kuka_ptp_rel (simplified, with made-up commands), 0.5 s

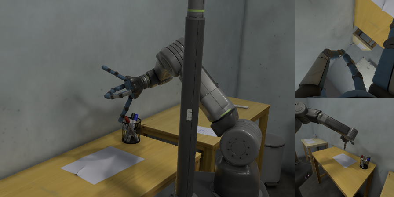R joints 106 -40 124 96 -80 -102 -32, 320 482 1046, -50 81 -30, -85 -52 0, 0, tips 0 -9 145, 119 0 125, 0 4 143, -119 0 125. Camera -1017 188 1433, 96 10 -28, 11 -99 3

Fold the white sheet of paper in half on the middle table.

PTP_REL {A1 3.85, A2 -4.85, A3 0.02, A4 1.43, A5 -5.83, A6 1.31, A7 -7.53}
